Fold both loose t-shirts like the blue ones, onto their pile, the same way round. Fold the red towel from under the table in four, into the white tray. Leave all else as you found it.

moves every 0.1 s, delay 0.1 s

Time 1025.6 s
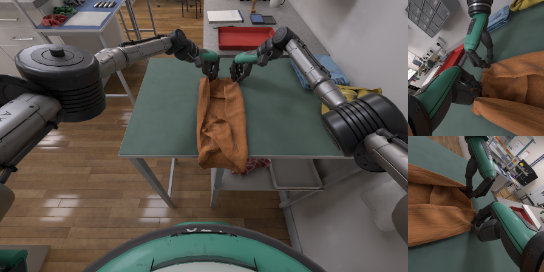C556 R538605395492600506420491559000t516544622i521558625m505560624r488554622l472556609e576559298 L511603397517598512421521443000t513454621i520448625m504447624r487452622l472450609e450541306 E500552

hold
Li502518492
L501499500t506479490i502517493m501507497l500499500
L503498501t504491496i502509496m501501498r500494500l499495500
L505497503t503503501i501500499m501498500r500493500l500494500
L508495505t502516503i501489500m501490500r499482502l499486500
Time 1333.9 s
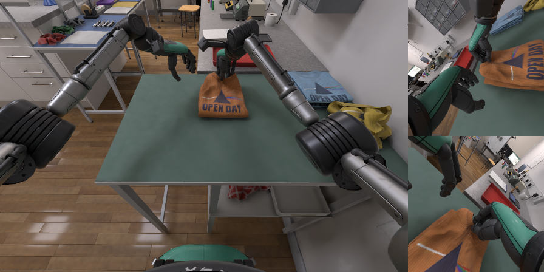C551 R521585397499600506484494599000t515545623i520557626m504553625r487549622l473551609e564561297 L485579392516598513423520440045t515483625i521423625m504423625r488423622l472420609e429554297 E500545

R500491497501500500500t503522489
R500490497
R500490497m501494497
R500491497501500500500
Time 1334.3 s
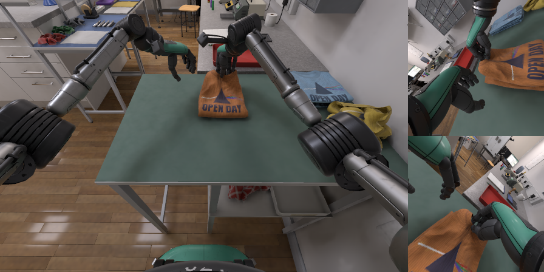C551 R520581395499600507484492598000t516545623i524556626m503553625r487549622l473551609e565561297 L485579392516598513423520440045t515483625i521423625m504423625r488423622l472420609e429554297 E500545

R500494498
hold
hold
hold
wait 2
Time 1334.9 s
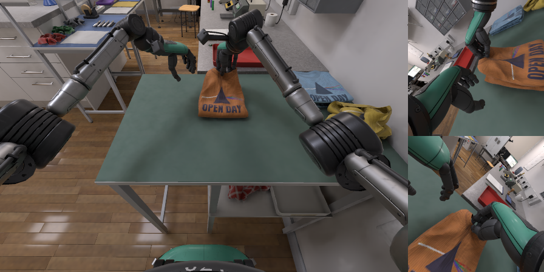C551 R520579395499600508484492598000t516545623i524556626m504553625r487549622l473551609e565561297 L485579392516598513423520440045t515483625i521423625m504423625r488423622l472420609e429554297 E500545

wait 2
L499502498504500495500t500502500i500498500m500498500r500498500l500498500
L498504496508500489500t500508500i500493500m500493500r500493500l500493500
L497506495509499487500
L497506495509500488500
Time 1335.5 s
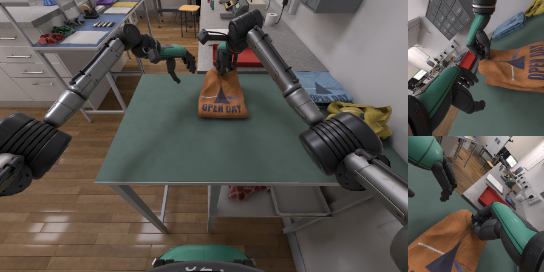C551 R520579395499600508484492598000t516545623i524556626m504553625r487549622l473551609e565561297 L485581391526595520425533442054t515487625i521419625m504419625r488418622l472415609e426558294 E500545

L497506495509500488500
L498506495509500487500
L498506495509500488500
L498506496509500488500
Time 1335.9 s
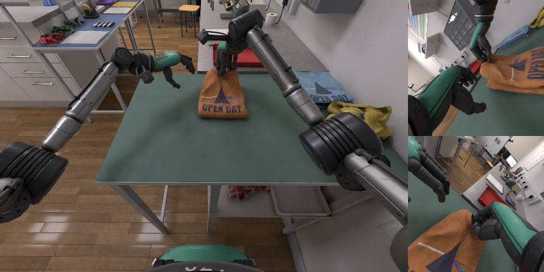C551 R520579395499600508484492598000t516545623i524556626m504553625r487549622l473551609e565561297 L485583390544583534434556449060t515491625i521416625m504416625r488416622l472413609e421571285 E500545

L498506496509500487500
L498506496509499488500
L498504497506499493500
hold
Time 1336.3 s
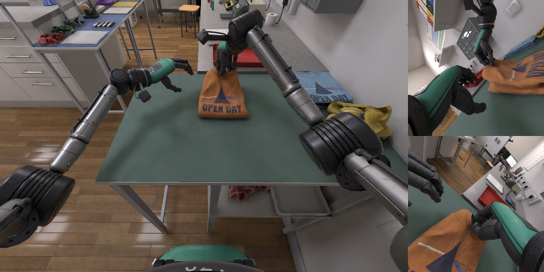C551 R520579395499600508484492598000t516545623i524556626m504553625r487549622l473551609e565561297 L484585388556571544445571456060t515491625i521416625m504416625r488416622l472413609e423580279 E500545

hold
hold
R500496499
R500492497501500501500
R500491496
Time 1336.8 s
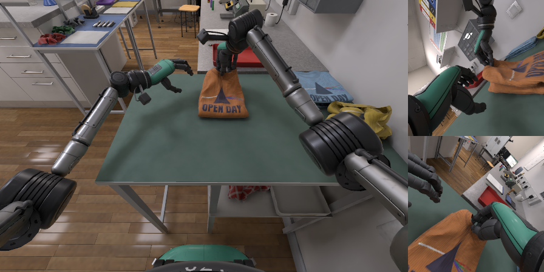C551 R520578395499600509484491598000t516545623i524556626m504553625r487549622l473551609e566561297 L484585388556570544445571456060t515491625i521416625m504416625r488416622l472413609e423580279 E500545

R500492496501500500500
R500491496e506498500
R500491496501500500500
R500491496
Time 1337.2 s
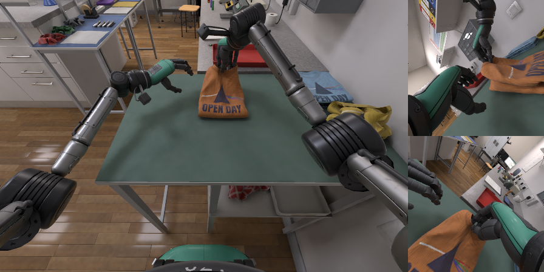C551 R520575393498599510484490598000t516545623i524556626m504553625r487549622l473551609e567560297 L484585388556570544445571456060t515491625i521416625m504416625r488416622l472413609e423580279 E500545

R500491496501500500500
R500490496502500500500
R500491497
R500491497501500500500
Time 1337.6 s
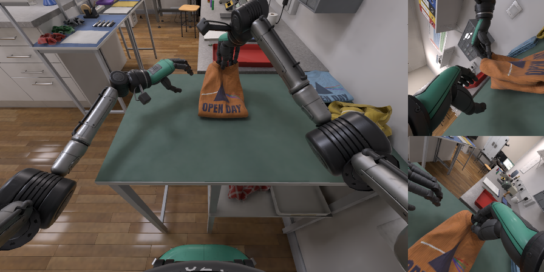C551 R520571391498599513485487598000t516545623i524556626m504553625r487549622l473551609e569560297 L484585388556570544445571456060t515491625i521416625m504416625r488416622l472413609e423580279 E500545

R500491497e506496500
Re506496500
R500498499
R500500499500500501500
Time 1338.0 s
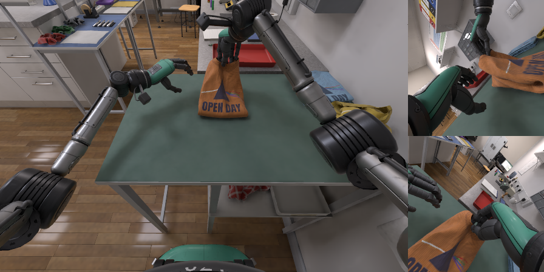C551 R520568390498599513485487598000t516545623i524556626m504553625r487549622l473551609e570559297 L484585388556570544445571456060t515491625i521416625m504416625r488416622l472413609e423580279 E500545

hold
hold
hold
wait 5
R500503502
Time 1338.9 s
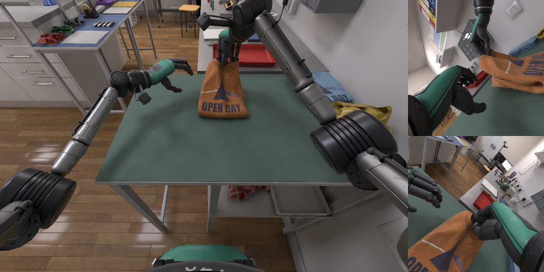C551 R520568390497599513485486598000t516545623i524556626m504553625r487549622l473551609e570559297 L484585388556570544445571456060t515491625i521416625m504416625r488416622l472413609e423580279 E500545

R500508504499500499500
R500510504
R500509504499500500500
R500510504499500500500
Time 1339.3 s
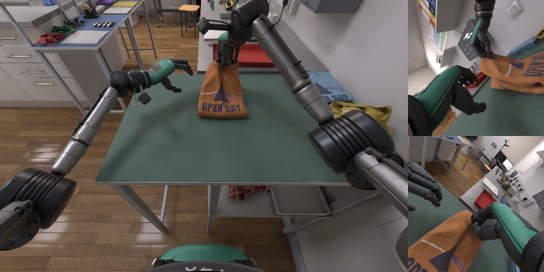C551 R520572392498599512485488598000t516545623i524556626m504553625r487549622l473551609e569559297 L484585388556570544445571456060t515491625i521416625m504416625r488416622l472413609e423580279 E500545

R500510505499500500500
R500510505499500500500
R500509504499500500500
R500509504498500500500
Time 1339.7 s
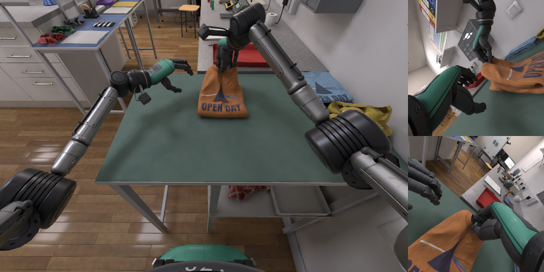C551 R520576394498599510485490598000t516545623i524556626m504553625r487549622l473551609e568560297 L484585388556570544445571456060t515491625i521416625m504416625r488416622l472413609e423580279 E500545

R500510504
R500510504499500500500
R500511504
R500511504499500499500
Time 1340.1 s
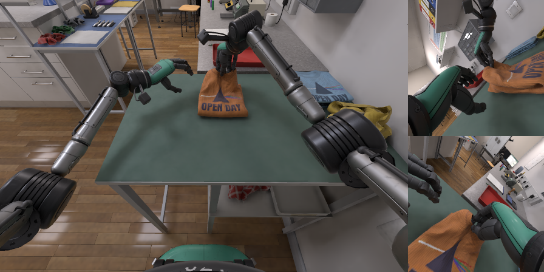C551 R520581396498600508485492598000t516545623i524556626m504553625r487549622l473551609e566559297 L484585388556570544445571456060t515491625i521416625m504416625r488416622l472413609e423580279 E500545

R500511504
R500510504499500500500
R501511504
R500511504499500500500
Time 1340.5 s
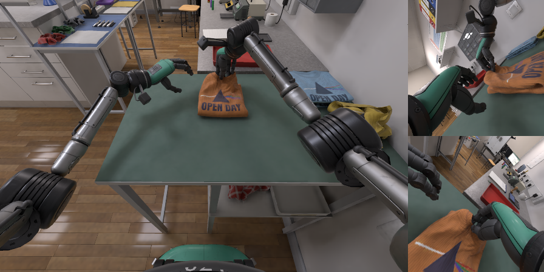C551 R520586398499600506484494599000t516545623i524556626m504553625r487549622l473551609e564559298 L484585388556570544445571456060t515491625i521416625m504416625r488416622l472413609e423580279 E500545

R500511503
R500510503499500500500
R500510503
R500509503
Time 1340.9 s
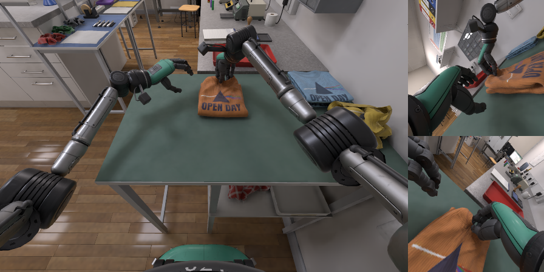C551 R520591399499600504484496599000t516545623i524556626m504553625r487549622l473551609e562559298 L484585388556570544445571456060t515491625i521416625m504416625r488416622l472413609e423580279 E500545

R500509503500500500500
R500510502499500500500
R500508502
R500505502
